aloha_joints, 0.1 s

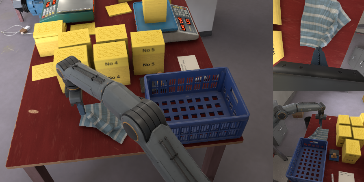R joints -37 48 56 0 76 125, 691 460 92, 0 0 -100, -100 -5 0, 2. Torso joints 475. Camera -119 242 1082, 67 -3 -74, -10 -99 -5
[-0.650, 0.841, 0.969, 0.003, 1.328, 2.174, 0.02, 0.475]

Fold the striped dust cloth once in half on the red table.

[-0.643, 0.874, 0.927, 0.000, 1.330, 2.166, 0.03, 0.475]
